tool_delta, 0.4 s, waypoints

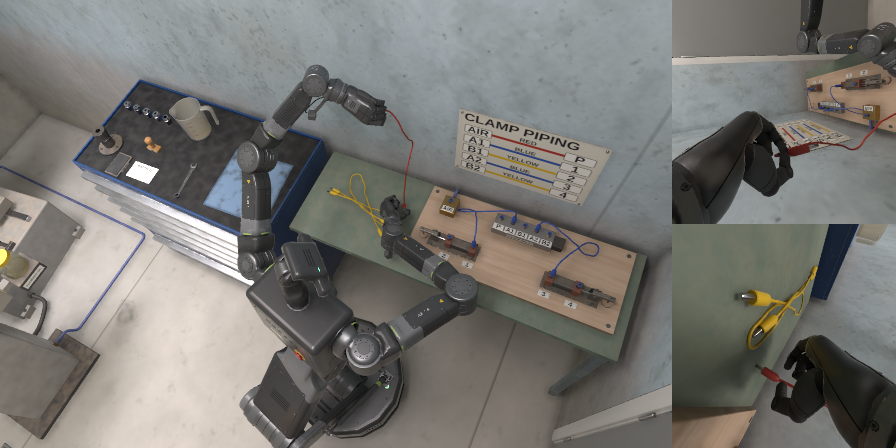R -16 1560 883, 62 47 63, -75 13 64, 11, tips 17 29 107, 18 66 108, 6 44 75, -10 40 66, -21 39 60. L -45 1109 935, 67 64 37, -47 0 88, 0, tips 17 -38 108, 19 -51 108, 7 -45 63, -10 -43 56, -22 -42 51. Base. Camera 1594, -15 87 46, 99 16 0

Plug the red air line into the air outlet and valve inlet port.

R494499512500498502499t500500500m500500500r500500500l500500499 L500500500500500500501t502487492i502511492m500499499r500500499l500500500 B500500500
